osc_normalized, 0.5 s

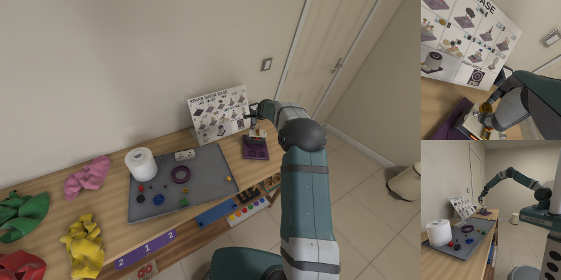R 778 101 161, 0 0 -100, 99 12 0, 9, tips 16 30 124, 15 64 125, 6 44 64. Base. Camera 19 190 780, 69 15 -71, 21 -98 0

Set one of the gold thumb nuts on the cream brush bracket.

[-0.002, 0.001, -0.075, 0.027, -0.015, -0.022, 1.00, 0.000, 0.000, 0.000, 0.000, 0.000, 0.000, 0.000, 0.000, 0.000, 0.000, 0.000, 0.000]
